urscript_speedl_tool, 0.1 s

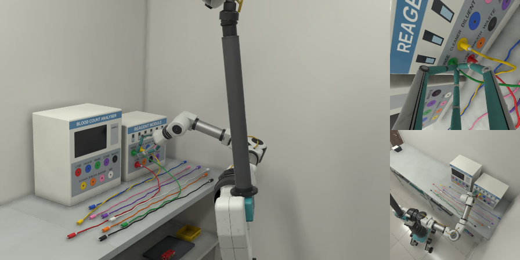R -250 603 2008, -70 58 41, 47 81 -34, 5, tips 0 -1 196, 8 10 199, -8 10 199. Base. Camera 1660, 1 23 97, 100 -6 0

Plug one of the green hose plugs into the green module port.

speedl(in_tool([0.006, 0.034, -0.029, 0.00, 0.00, 0.00]), a=5)
rq_move(255)
set_thumb([0.000, 0.000, 0.000])
set_index([0.000, 0.000, 0.000])
set_middle([0.000, 0.000, 0.000])
set_base([0.000, 0.000, 0.00])
